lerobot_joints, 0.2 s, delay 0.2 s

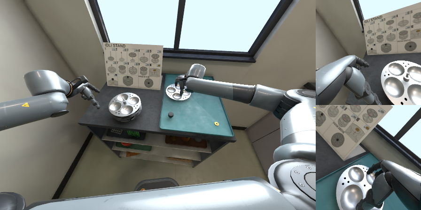R joints 59 65 -72 101 48 -50 63, 669 -204 57, 1 6 -100, 100 4 2, 58, tips 17 -6 123, 28 93 125, 6 44 75, -13 40 66. L joints 51 106 -61 139 56 -49 94, 518 267 160, 7 -29 -95, -94 -35 4, 70, tips 17 13 122, 29 -104 124, 6 -43 75, -13 -40 67. Torso joints 654. Base. Head -5 50. Camera 127 -6 544, 64 -6 -77, -9 -100 0
{"right_j1.pos": 59.4, "right_j2.pos": 64.7, "right_j3.pos": -71.9, "right_j4.pos": 100.6, "right_j5.pos": 48.1, "right_j6.pos": -50.1, "right_j7.pos": 62.6, "right_grip.pos": 61, "right_thumb_x.pos": 17.0, "right_thumb_y.pos": -6.4, "right_thumb_z.pos": 122.6, "right_index_x.pos": 27.8, "right_index_y.pos": 93.3, "right_index_z.pos": 125.4, "right_middle_x.pos": 5.6, "right_middle_y.pos": 43.6, "right_middle_z.pos": 74.8, "right_ring_x.pos": -13.1, "right_ring_y.pos": 40.2, "right_ring_z.pos": 66.4, "left_j1.pos": 51.0, "left_j2.pos": 105.8, "left_j3.pos": -61.2, "left_j4.pos": 139.4, "left_j5.pos": 56.5, "left_j6.pos": -48.8, "left_j7.pos": 94.5, "left_grip.pos": 73, "left_thumb_x.pos": 16.9, "left_thumb_y.pos": 13.0, "left_thumb_z.pos": 121.8, "left_index_x.pos": 28.8, "left_index_y.pos": -103.7, "left_index_z.pos": 124.3, "left_middle_x.pos": 5.6, "left_middle_y.pos": -43.3, "left_middle_z.pos": 74.7, "left_ring_x.pos": -13.1, "left_ring_y.pos": -40.2, "left_ring_z.pos": 66.6, "t1.pos": 654.0, "forward.pos": 0.0, "left.pos": 0.0, "turn_left.pos": 0.0, "pan.pos": -5.2, "tilt.pos": 50.0}

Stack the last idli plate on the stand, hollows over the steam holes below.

{"right_j1.pos": 53.9, "right_j2.pos": 70.9, "right_j3.pos": -66.9, "right_j4.pos": 95.3, "right_j5.pos": 58.9, "right_j6.pos": -40.8, "right_j7.pos": 62.3, "right_grip.pos": 73, "right_thumb_x.pos": 17.0, "right_thumb_y.pos": -12.9, "right_thumb_z.pos": 121.7, "right_index_x.pos": 29.1, "right_index_y.pos": 105.4, "right_index_z.pos": 123.6, "right_middle_x.pos": 5.6, "right_middle_y.pos": 43.7, "right_middle_z.pos": 74.1, "right_ring_x.pos": -13.2, "right_ring_y.pos": 40.2, "right_ring_z.pos": 66.2, "left_j1.pos": 58.8, "left_j2.pos": 84.2, "left_j3.pos": -63.4, "left_j4.pos": 132.3, "left_j5.pos": 51.7, "left_j6.pos": -61.8, "left_j7.pos": 96.7, "left_grip.pos": 73, "left_thumb_x.pos": 17.0, "left_thumb_y.pos": 12.9, "left_thumb_z.pos": 121.8, "left_index_x.pos": 29.1, "left_index_y.pos": -105.5, "left_index_z.pos": 124.2, "left_middle_x.pos": 5.6, "left_middle_y.pos": -43.4, "left_middle_z.pos": 74.4, "left_ring_x.pos": -13.2, "left_ring_y.pos": -40.3, "left_ring_z.pos": 66.3, "t1.pos": 655.2, "forward.pos": 0.1, "left.pos": 0.0, "turn_left.pos": 0.0, "pan.pos": -5.2, "tilt.pos": 50.0}
